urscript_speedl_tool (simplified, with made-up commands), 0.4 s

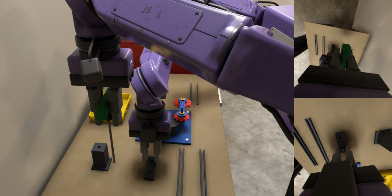R -4 474 510, 0 100 0, -99 0 14, 20. L -78 275 398, 0 100 0, -99 0 15, 21. Base. Camera 506, -2 51 86, 100 3 0

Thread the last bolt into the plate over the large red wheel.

right: speedl(in_tool([-0.001, -0.001, 0.005, 0.00, 0.00, 0.00]), a=5)
right: rq_move(202)
left: speedl(in_tool([0.000, 0.000, 0.000, 0.00, 0.00, 0.00]), a=5)
left: rq_move(255)
set_base([0.000, 0.000, 0.000])
